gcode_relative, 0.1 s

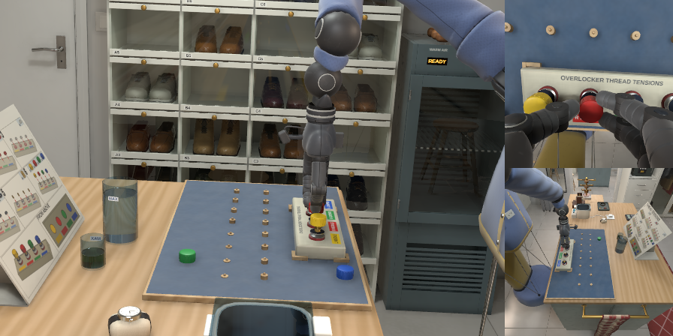R 525 -110 99, -1 -1 -100, 5 -100 1, 21, tips 0 -23 176, 15 18 177, -15 24 178. Camera 563 1376 610, 6 -96 -29, -100 -8 4

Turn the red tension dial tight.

G91 G1 X0.9 Y-0.2 Z-0.2 A0.0 B0.1 C-10.6 S5.9
